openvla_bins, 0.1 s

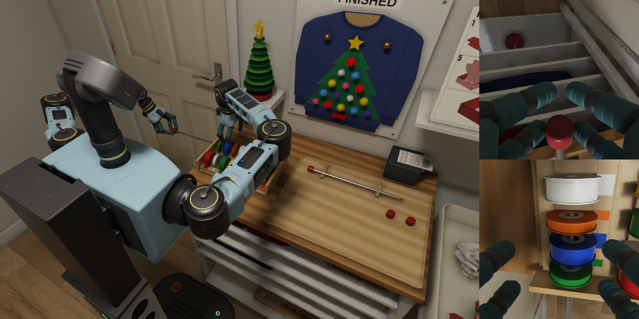R -33 -101 1150, 5 60 80, -46 72 -52, 65, tips 19 -41 131, 19 41 131, -19 41 131, -19 -41 131. L -318 -136 1328, 52 64 57, 45 -77 45, 6, tips 19 13 129, 19 -10 128, -19 -17 131, -19 19 131. Base. Camera 802, -4 -75 -66

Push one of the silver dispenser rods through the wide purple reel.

141 132 122 124 128 129 150 128 128 128 128 128 128 128 128 128 128 128 128 134 130 126 128 128 128 13 128 128 128 128 128 128 128 128 128 128 128 128 128 128 128
